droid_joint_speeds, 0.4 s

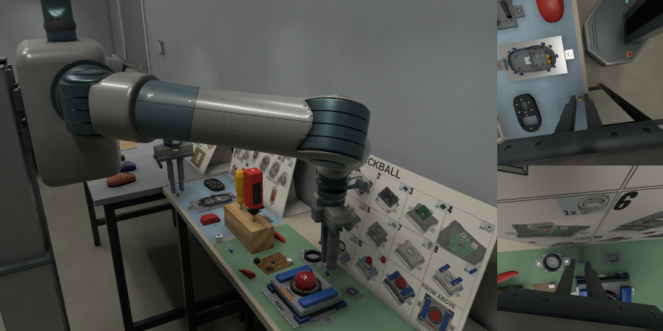R joints 88 48 -119 104 81 -61 71, 561 -311 38, 0 0 -100, -23 -97 0, 23. L joints 75 66 -113 135 -122 70 -14, 367 325 35, 0 0 -100, -100 0 0, 19. Torso joints 775. Base. Camera -13 -1050 656, 41 84 -36, 89 -45 -3

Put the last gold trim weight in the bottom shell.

[0.00, 0.00, 0.00, 0.00, 0.00, 0.00, 0.00, 0.82, -0.02, -0.01, -0.01, -0.02, -0.02, -0.02, 0.00, 0.85, 0.000, 0.000, 0.000, 0.000]
